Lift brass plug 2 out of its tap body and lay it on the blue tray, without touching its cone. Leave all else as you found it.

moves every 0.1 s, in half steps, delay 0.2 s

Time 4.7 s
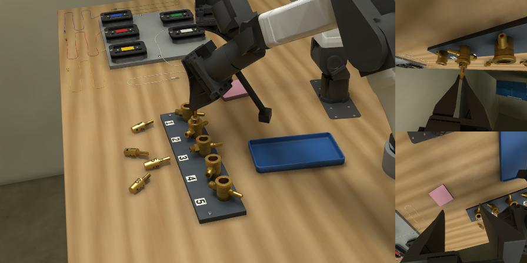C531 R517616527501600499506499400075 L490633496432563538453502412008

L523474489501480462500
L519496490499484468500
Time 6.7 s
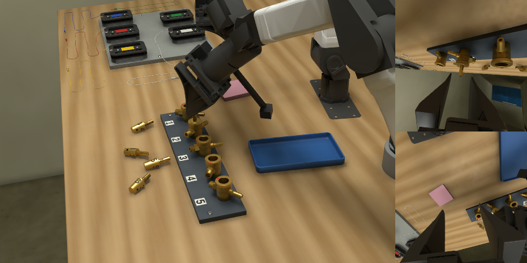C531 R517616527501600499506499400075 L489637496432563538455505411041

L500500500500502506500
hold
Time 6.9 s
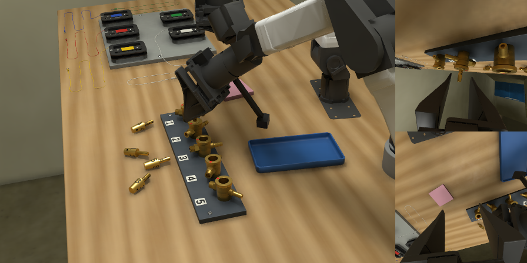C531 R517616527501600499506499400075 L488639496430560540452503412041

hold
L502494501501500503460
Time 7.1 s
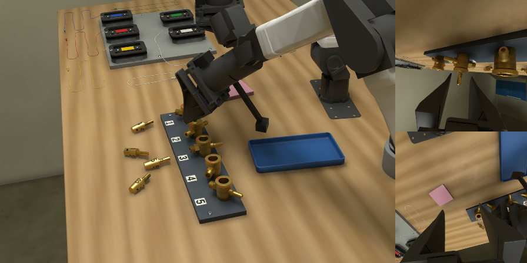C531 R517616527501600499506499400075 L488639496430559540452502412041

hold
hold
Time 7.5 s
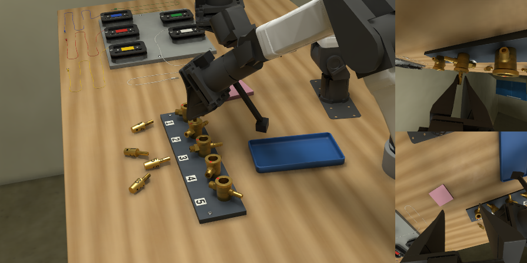C531 R517616527501600499506499400075 L488639497430559541451503413007

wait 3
L498488495
L496474494
L498460495
L499442496
L500436494500498500500
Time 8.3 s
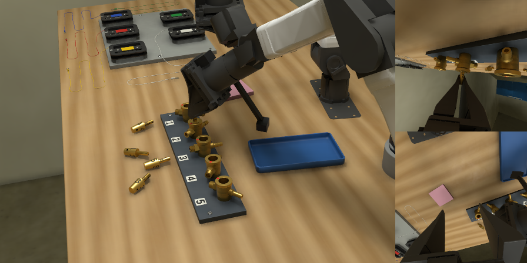C531 R517616527501600499506499400075 L488638497430559541452503413007

L501444492499494491500
L506456494498490482500
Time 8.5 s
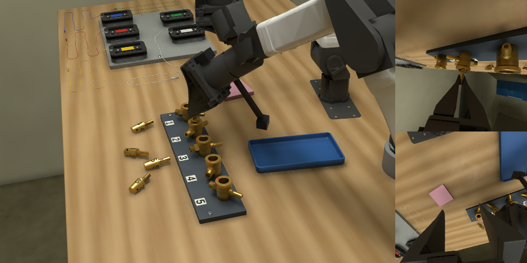C531 R517616527501600499506499400075 L488635496430560540452503412007

L516462491498486470500
L526476488496482463500
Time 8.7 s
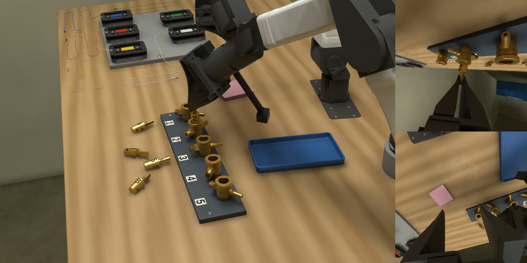C531 R517616527501600499506499400075 L488633496431561539453504412007

L529490483496478458500
L538500477496478456500
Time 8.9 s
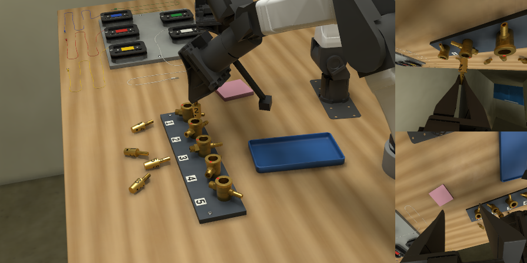C531 R517616527501600499506499400075 L491628495437569536458509409007

L545502476496476456500
L553498476498476457500
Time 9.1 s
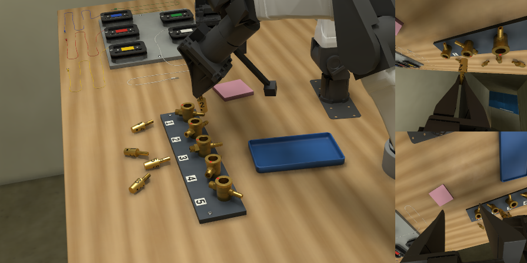C531 R517616527501600499506499400075 L494628494444577531466512407007

L559494478500476458500
L564494476500478458500
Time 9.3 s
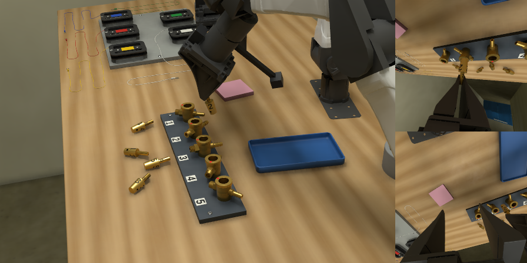C531 R517616527501600499506499400075 L498628492450583527471514405007

L567496473498478457500
L569502472498478457500
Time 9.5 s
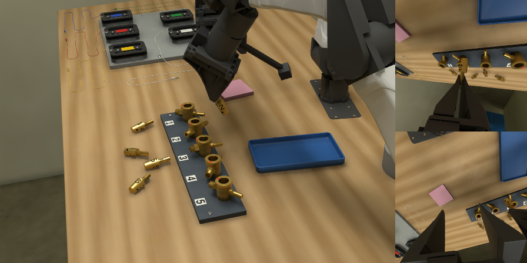C531 R517616527501600499506499400075 L503628490459588524480517404007

L573504473498476457500
L574506475500476458500
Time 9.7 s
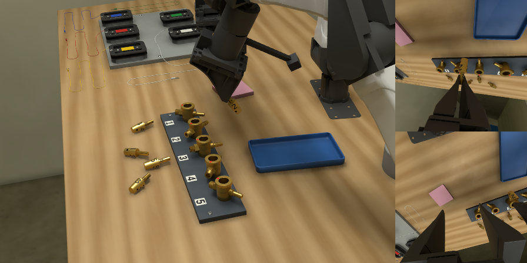C531 R517616527501600499506499400075 L509627487469593521487518402007

L576508472498476459500
L576506472500476460500
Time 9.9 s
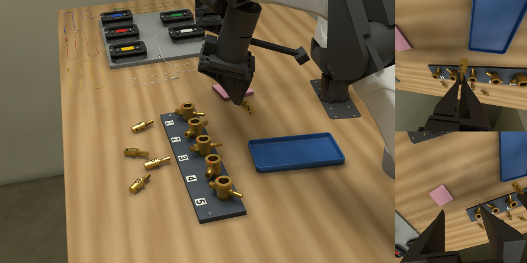C531 R517616527501600499506499400075 L515629486480596519496518402007

L571504474501476460500
L567508479502478458500
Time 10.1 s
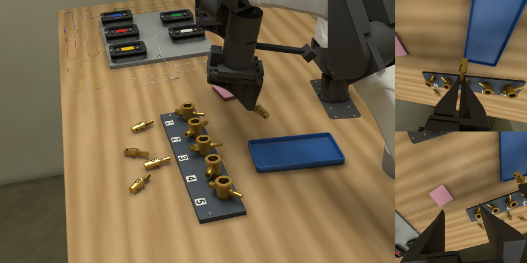C531 R517616527501600499506499400075 L523632483494599516507516402007

L562516482503478456500
L556526486503476456500
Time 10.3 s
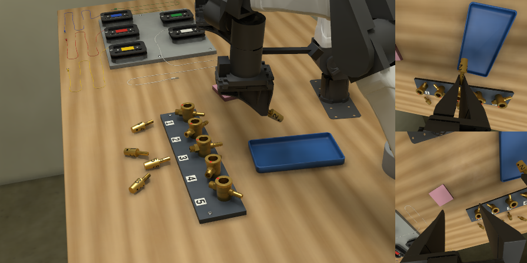C531 R517616527501600499506499400075 L529633481504599516515515402007

L548530485500476458500
L539534491500478460500
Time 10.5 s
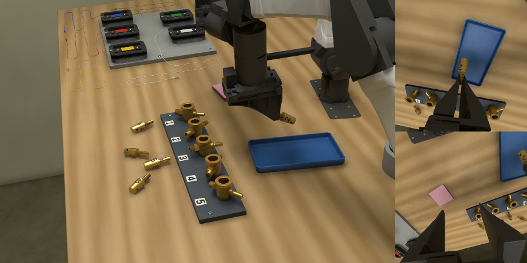C531 R517616527501600499506499400075 L533635480514598516521513403007

L531532492501480462500
L520534497500482464500
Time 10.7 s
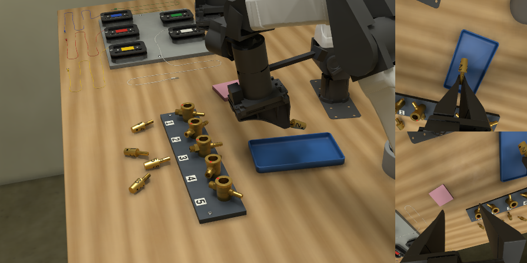C531 R517616527501600499506499400075 L538639479527595517530508405007

L512534496498484470500
L505528498497488478500
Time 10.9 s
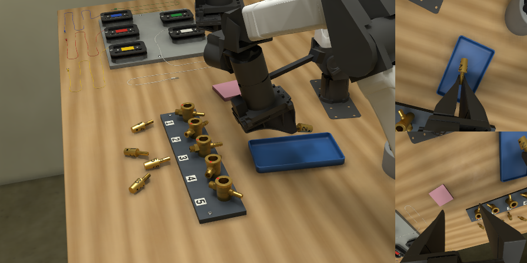C531 R517616527501600499506499400075 L540641478535592519536506407007

hold
hold
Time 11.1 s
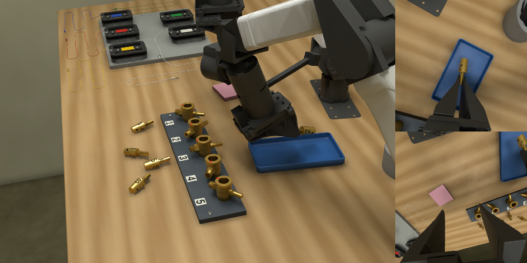C531 R517616527501600499506499400075 L540643478540590520539503408007

hold
L503518497500498494500
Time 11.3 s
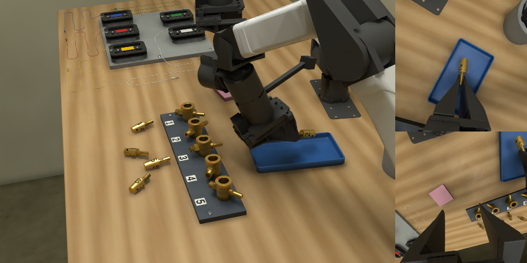C531 R517616527501600499506499400075 L540644478541589520540502408007

L504528495
L502538494
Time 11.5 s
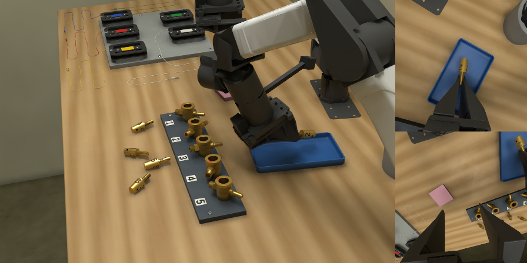C531 R517616527501600499506499400075 L540644478541589520540502408007

L501538498500498494500
L502532501
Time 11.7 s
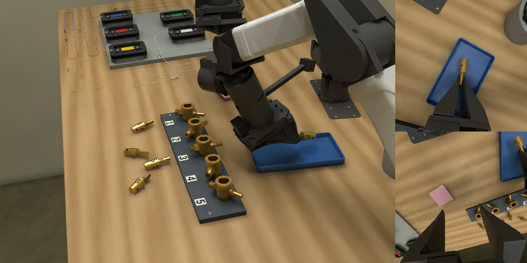C531 R517616527501600499506499400075 L540647477542589520540501408007

L502524501502500494500
hold
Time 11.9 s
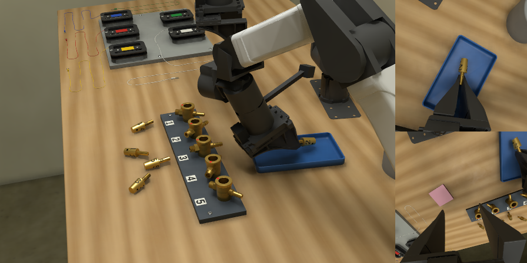C531 R517616527501600499506499400075 L540650478542589520540501409007

hold
L501510498499500496534
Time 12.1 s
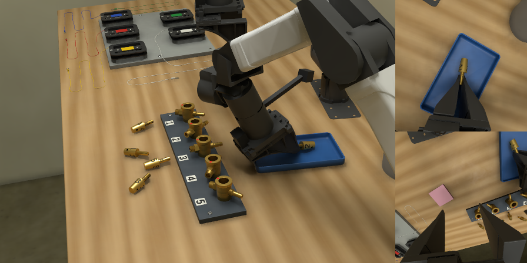C531 R517616527501600499506499400075 L540650478543588520540502408007

hold
L501510498
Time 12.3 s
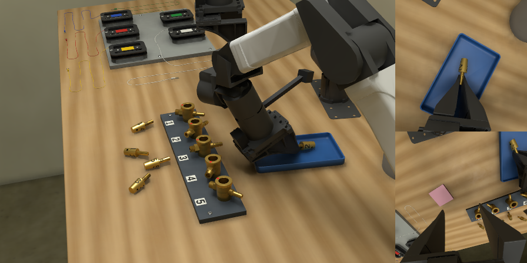C531 R517616527501600499506499400075 L540650478543588520540502408011

hold
hold
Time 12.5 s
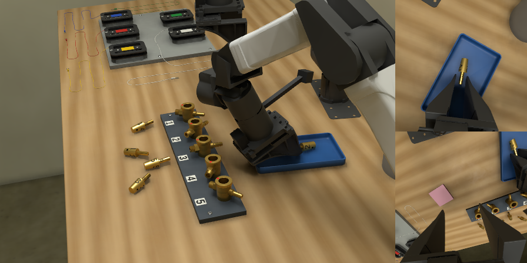C531 R517616527501600499506499400075 L540650478543588521540502408041

hold
L501508498
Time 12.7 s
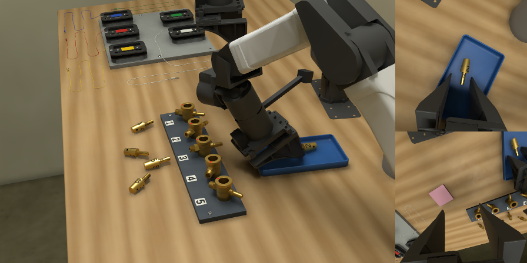C531 R517616527501600499506499400075 L540650478543588521540502408041

L498496499500500500500
L496480501501500503500
L494450500499500510500
L491420501495500520500
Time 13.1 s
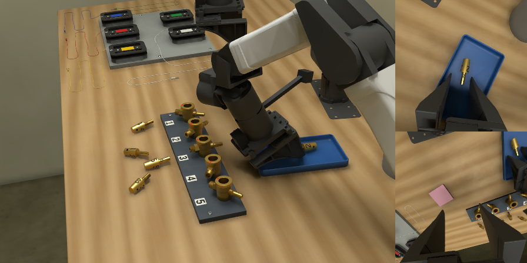C531 R517616527501600499506499400075 L541649478544588520540501408041

L487394500493500531500
L488384498490500539500
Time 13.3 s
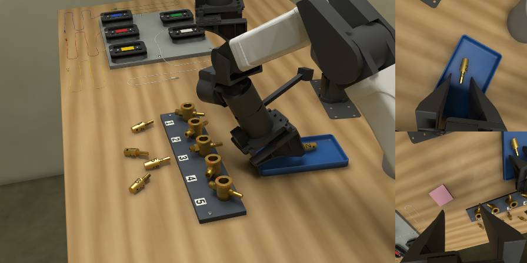C531 R517616527501600499506499400075 L540644477539590517540500408041

L491398495490500535500
L493420495491500526500
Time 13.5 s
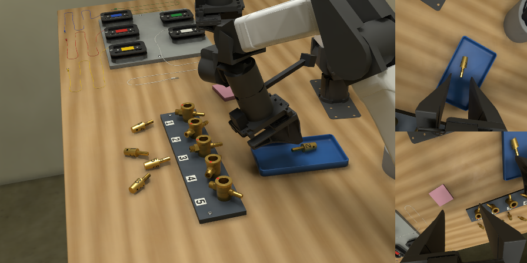C531 R517616527501600499506499400075 L539637477531594515540502408041

L495450496494500517500
L499470497
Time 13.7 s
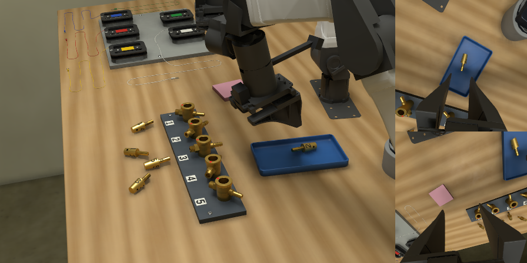C531 R517616527501600499506499400075 L538630477523596512540502408041

hold
hold
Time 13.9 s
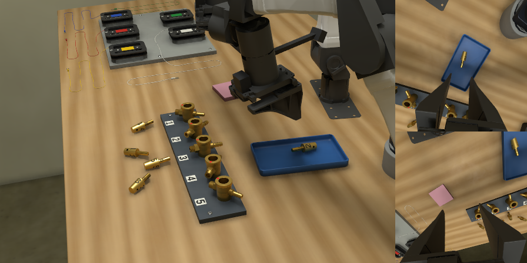C531 R517616527501600499506499400075 L538629476521597510540501408041

hold
hold
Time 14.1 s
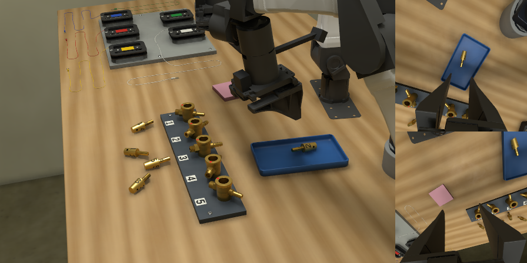C531 R517616527501600499506499400075 L538629476521597510540501408041

hold
hold
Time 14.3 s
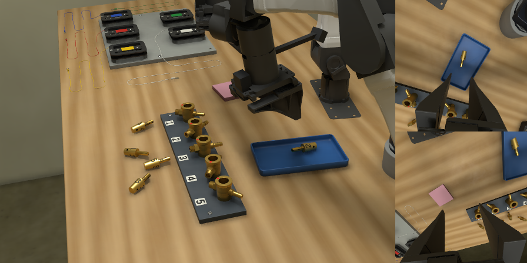C531 R517616527501600499506499400075 L538629476521597510540501408041

hold
hold
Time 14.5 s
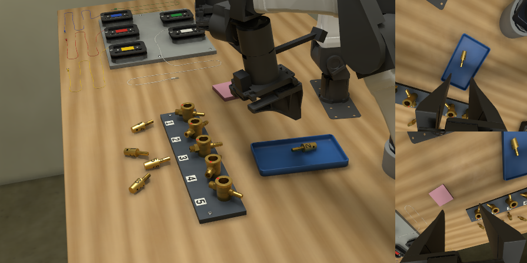C531 R517616527501600499506499400075 L538629476521597510540501408041

hold
hold
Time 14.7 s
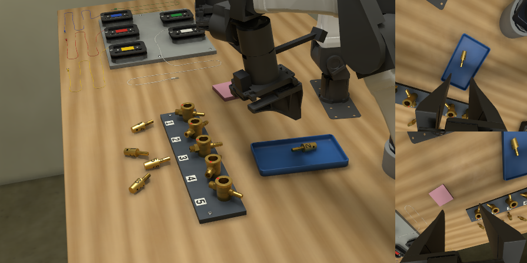C531 R517616527501600499506499400075 L538629476521597510540501408041

done
